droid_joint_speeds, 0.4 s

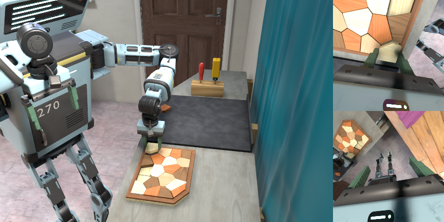R joints 130 35 -77 97 -63 113 -109, 399 -167 447, 0 0 -100, 0 -100 0, 110. L joints 97 52 -104 121 76 -76 10, 374 224 60, 0 1 -100, -88 -48 0, 54. Torso joints 493. Base. Camera 1050 -467 877, -54 63 -55, 77 63 -3

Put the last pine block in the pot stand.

[0.00, 0.00, 0.00, 0.00, 0.00, 0.00, 0.00, 0.00, -0.05, -0.02, -0.02, -0.02, -0.05, 0.03, 0.02, 0.56, 0.000, 0.000, 0.000, 0.000]
